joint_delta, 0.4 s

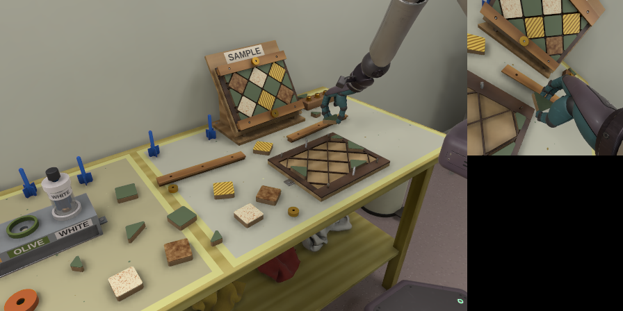R joints -33 46 -31 114 -42 -18 60, 548 69 78, 0 0 -100, 100 4 0, 30, tips 15 23 125, 24 69 125, 7 68 126, -10 43 56, -22 41 51. Torso joints 723. Base. Camera -203 880 610, 74 -41 -53, -51 -86 -4

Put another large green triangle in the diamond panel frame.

R301536450544679512485485t501512498i499495499m500493498r500500500l500500500
